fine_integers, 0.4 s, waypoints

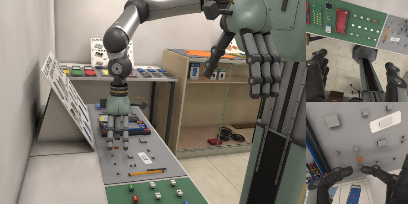R 500 -183 902, 1 4 -100, 29 96 4, 15, tips 0 -17 129, 23 102 129, 0 16 130, -23 102 129. L 409 198 1190, 0 0 -100, 0 -100 0, 126, tips 0 76 145, 23 -74 147, 0 -74 147, -23 -74 147. Base. Camera 769 556 1282, -45 -84 -30, -89 44 9
50022,-18311,90187,4594,31010,609,1522,0,-1736,12853,2303,10246,12935,0,1556,13042,-2303,10216,12939,40876,19813,119034,-31397,-9,45,12610,0,7574,14486,2303,-7408,14654,0,-7408,14654,-2303,-7408,14654,0,0,0

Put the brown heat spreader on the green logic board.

50173,-17490,88963,4700,31023,687,1573,0,-1737,12934,2303,10306,12908,0,1506,13045,-2303,10258,12885,40845,19786,119046,-31398,-9,25,12610,0,7575,14486,2303,-7408,14653,0,-7408,14653,-2303,-7408,14653,-1,-1,3
